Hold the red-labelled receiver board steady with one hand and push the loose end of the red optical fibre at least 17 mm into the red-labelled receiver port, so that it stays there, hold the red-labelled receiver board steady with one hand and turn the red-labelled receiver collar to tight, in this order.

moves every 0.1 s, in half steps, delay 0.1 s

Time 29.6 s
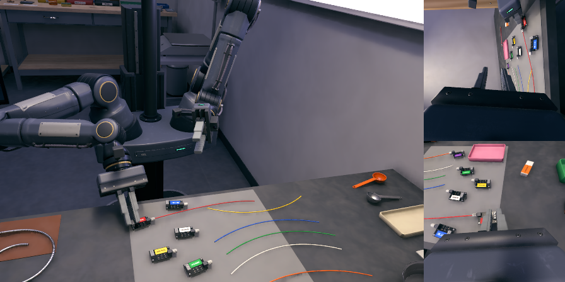C528 R465635388538564433413500451017e365603431 L499602428490515402516598513030e525522510

R499494502
R499480504
R498464508e498484499
R494450515e498472501
R487440523e491462504
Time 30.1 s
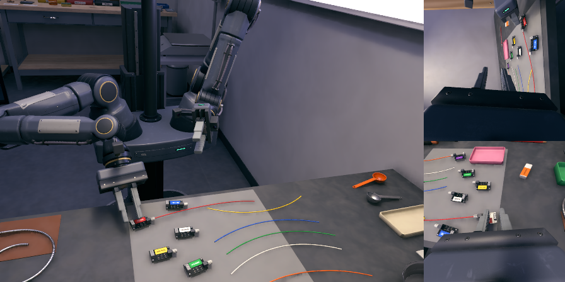C528 R464630389538564433413500451022e365599431 L499602428490514402516598513030e525522510

R483434533e485458510
R482440536
R485454531
R489468524
R494484513
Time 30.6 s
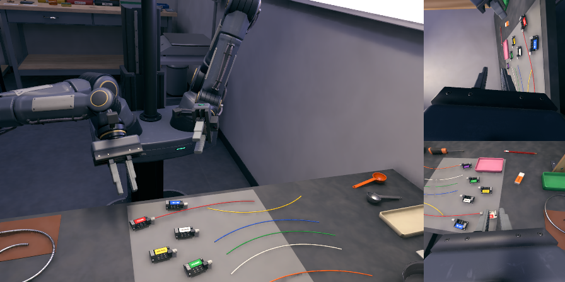C528 R460617396538564433413500451022e361591433 L499602428490515402516598513030e525522509

hold
hold
hold
hold
hold
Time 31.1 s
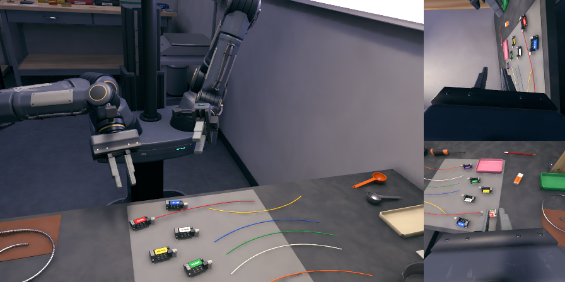C528 R460615397538564433413500451022e361589434 L499602428490515402516598513030e525522509

hold
hold
hold
hold
hold
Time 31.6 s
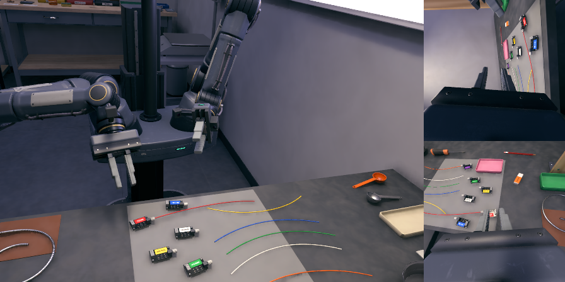C528 R460615397538564433413500451022e361589434 L499602428490515402516598513030e525522509

done
